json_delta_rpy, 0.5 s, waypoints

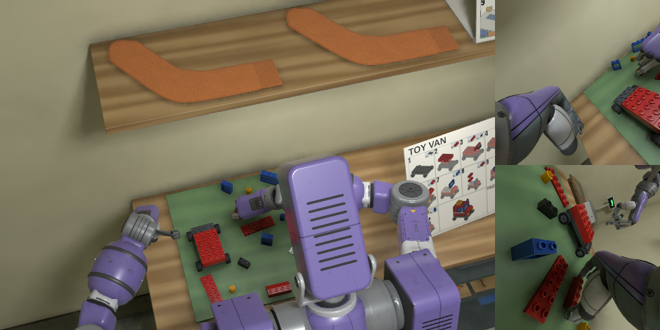R 571 47 806, 54 4 -84, -5 100 2, 39, tips 14 10 124, 14 83 126, 6 45 63, -10 43 55. L 517 312 892, 0 0 -100, -99 17 0, 0, tips 22 -45 81, 18 -48 125, 6 -43 76, -10 -40 66. Base. Camera -371 313 2361, 57 -16 -81, -28 -96 0

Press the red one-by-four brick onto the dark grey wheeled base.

{"right": {"position": {"x": 0.2, "y": 0.0, "z": -0.9}, "rotation": {"roll": 0.1, "pitch": 0.0, "yaw": 0.0}, "grip": 0.46, "thumb": {"thumb_x": -0.2, "thumb_y": -3.0, "thumb_z": 0.0}, "index": {"index_x": -0.2, "index_y": 3.0, "index_z": 0.0}, "ring": {"ring_x": 0.0, "ring_y": -0.4, "ring_z": 0.3}}, "left": {"position": {"x": -33.6, "y": -56.9, "z": -4.9}, "rotation": {"roll": -1.2, "pitch": -6.1, "yaw": -13.4}, "thumb": {"thumb_x": -1.4, "thumb_y": 0.4, "thumb_z": -0.7}, "index": {"index_x": -0.6, "index_y": 0.0, "index_z": -0.1}, "middle": {"middle_x": -0.1, "middle_y": 0.3, "middle_z": -0.8}, "ring": {"ring_x": -0.1, "ring_y": 0.0, "ring_z": -0.4}}}
